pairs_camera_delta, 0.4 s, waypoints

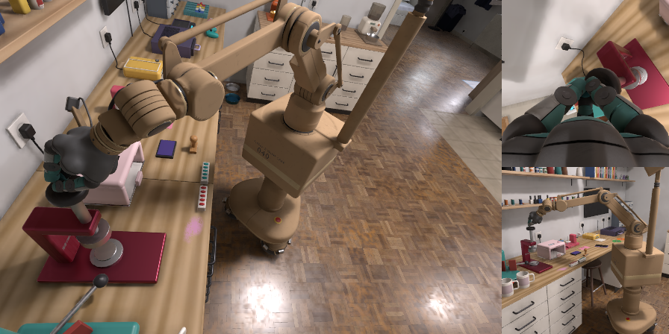R -351 17 453, -83 51 23, 48 43 77, 2, tips 0 -9 119, 10 6 120, -12 7 121. Camera 776, 17 -66 -73

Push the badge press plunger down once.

position x=-2 y=+3 z=+3 rotation rx=-0.1 ry=-0.2 rz=+0.1 grip=-2 thumb thumb_x=+0 thumb_y=+1 thumb_z=-1 index index_x=-2 index_y=-1 index_z=-2 middle middle_x=+1 middle_y=+0 middle_z=+0
